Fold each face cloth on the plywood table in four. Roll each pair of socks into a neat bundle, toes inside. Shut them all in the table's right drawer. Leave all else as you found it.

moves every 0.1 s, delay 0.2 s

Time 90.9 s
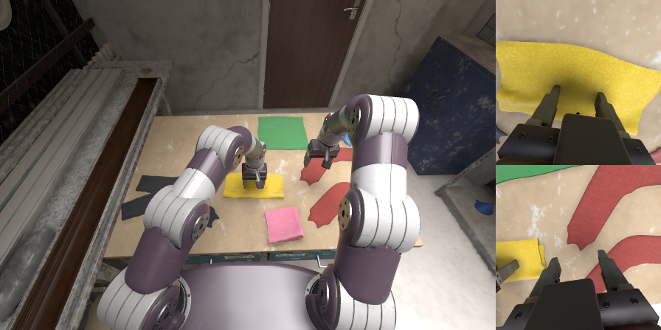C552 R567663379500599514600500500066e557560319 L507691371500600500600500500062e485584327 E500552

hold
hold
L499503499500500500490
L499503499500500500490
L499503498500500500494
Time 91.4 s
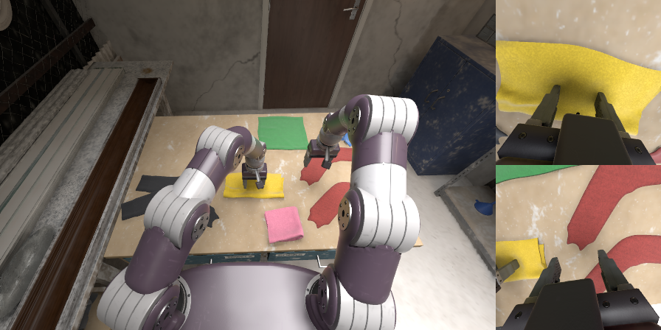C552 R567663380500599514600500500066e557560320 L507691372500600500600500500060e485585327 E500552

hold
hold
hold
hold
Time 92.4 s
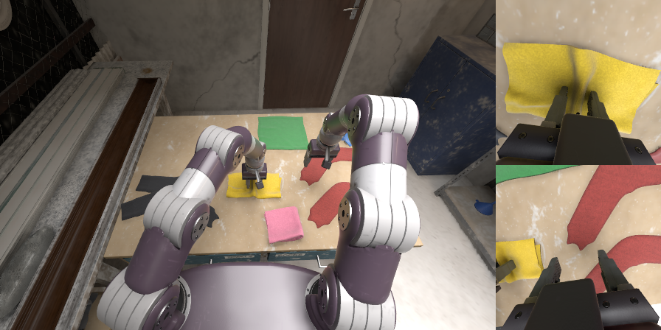C552 R567663379500599514600500500066e557560320 L507691372500600501600500500032e485584327 E500552

hold
hold
hold
L499503498499500500490
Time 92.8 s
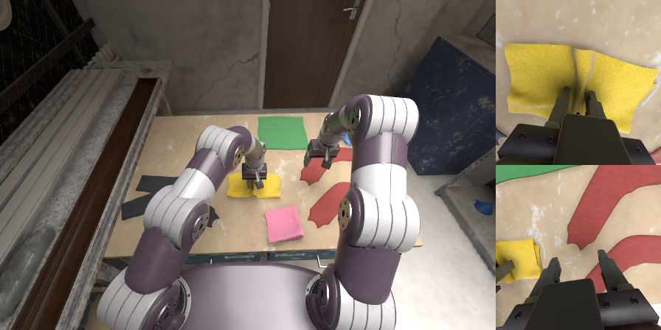C552 R567663379500599514600500500066e557560320 L507691372500600501600500500030e485584327 E500552

L499503498499500500490
L498503498500500500490
L498503498500500500490
L498504498500500501493
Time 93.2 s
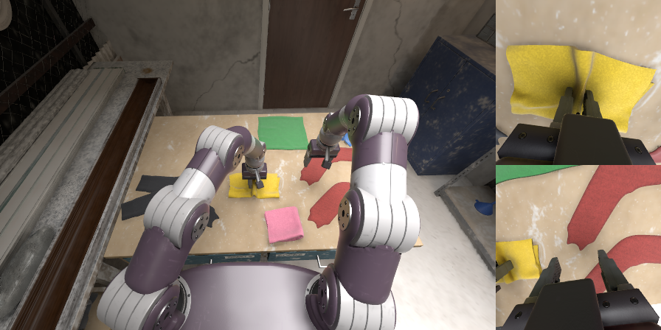C552 R567663379500599514600500500066e557560320 L507691372500600500600500500015e485585327 E500552

L498504498500500501493
L498504498499500500493
L498504498499500500494
L498504498500500500494
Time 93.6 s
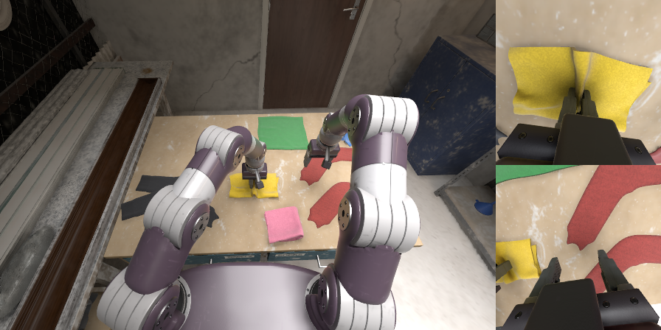C552 R567663380500599514600500500066e557560320 L507691372500600501600500500013e485584327 E500552

L498504498500500500494
hold
hold
hold
hold
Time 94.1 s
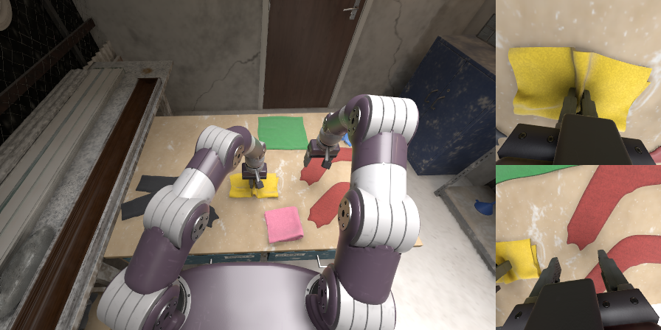C552 R567663380500599514600500500066e557560320 L507691372500600501600500500012e485584327 E500552

L498498497
L498492497
L498484498499500501495
L499475499500500500495
L499472498500500500495
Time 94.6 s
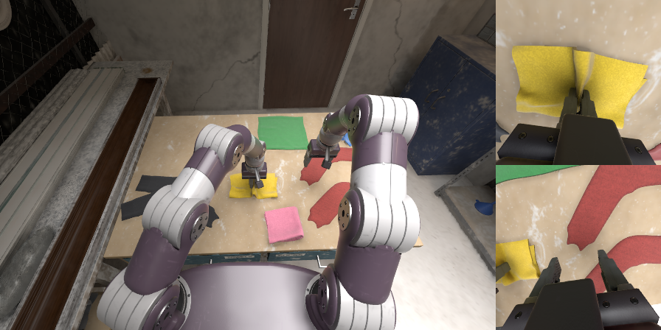C552 R567663379500599514600500500066e557560319 L507689371500600500600500500010e485583326 E500552

L499471497
L497469496
L495469494
L494472492
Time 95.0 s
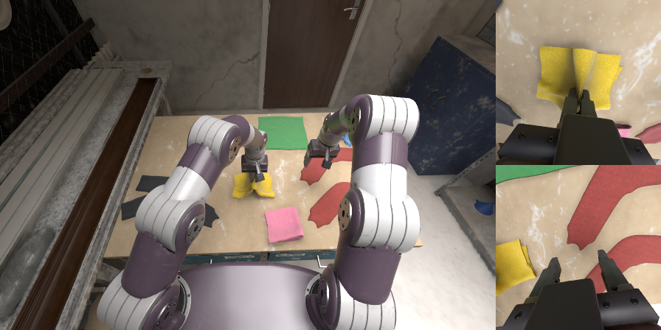C552 R567663379500599514600500500066e557559319 L507676371500600501600500500009e483575323 E500552

L492476490
L491484489500500501500
L490491488500500502500
L488495485499500504500
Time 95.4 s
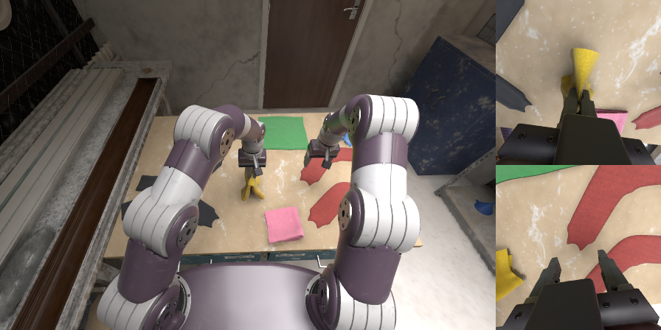C552 R567663379500599514600500500066e557559319 L504665367500600501600500500009e481565319 E500552

L485495482499500505500
L483496479500500505500
L481497476500500505500
L480497475500500505500
